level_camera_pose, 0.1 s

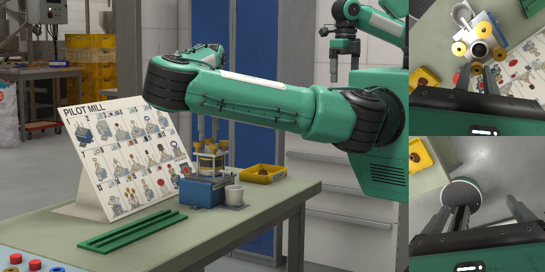R 440 136 1861, 1 100 0, 69 -1 72, 110. L 11 270 1542, 0 100 0, -99 0 -16, 24. Camera 440, 0 17 99, 100 0 0
R610534715501600500569499572110 L503567636500600500401500484024

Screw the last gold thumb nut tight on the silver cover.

L503567635500600500421500439039
